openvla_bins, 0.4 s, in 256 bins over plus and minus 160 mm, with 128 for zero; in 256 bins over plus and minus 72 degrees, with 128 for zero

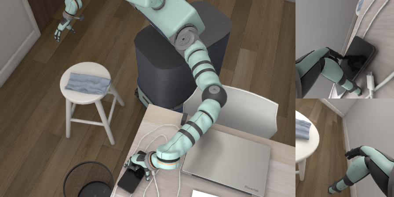R -467 -356 1748, 0 55 84, -81 50 -32, 81, tips 12 -10 103, 18 89 104, 3 90 105. L -43 272 1134, -19 76 62, 85 44 -28, 60, tips 13 11 103, 13 -88 104, 5 -37 62. Camera 1846, 0 -55 -83

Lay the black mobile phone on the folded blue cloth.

128 128 128 128 128 128 255 128 128 128 128 128 128 128 128 128 128 129 129 128 128 128 166 128 125 129 128 133 129 128 128 128
